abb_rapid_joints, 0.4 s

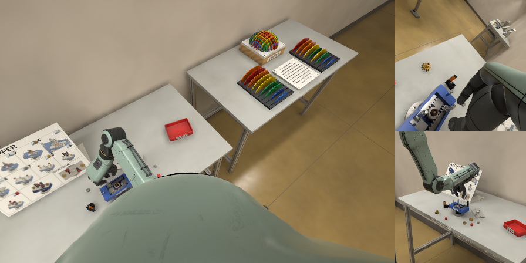R joints -31 15 85 37 -96 -94, 435 352 147, 12 8 -99, -60 80 -1, 16, tips 19 31 149, 21 80 150, 8 52 89, -14 49 80. Torso joints 842. Base. Camera 97 -10 988, 53 -8 -85, -15 -99 0
MoveAbsJ [-30.6,15.2,85.0,37.4,-95.6,-94.0], vmax, fine, tool0;
g_MoveTo 15.7;
Set_thumb [19.1,31.5,148.8];
Set_index [20.5,80.5,150.1];
Set_middle [7.9,52.1,89.4];
Set_ring [-13.6,48.6,79.8];
Set_torso [842.0];
Set_base [0.0,0.0,0.0];

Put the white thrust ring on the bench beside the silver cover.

MoveAbsJ [-30.7,15.0,82.8,37.6,-93.8,-95.2], vmax, fine, tool0;
Set_thumb [19.0,30.9,148.8];
Set_index [20.4,80.2,150.0];
Set_middle [7.4,51.6,89.1];
Set_ring [-13.9,48.7,79.5];
Set_base [0.1,0.0,0.0];
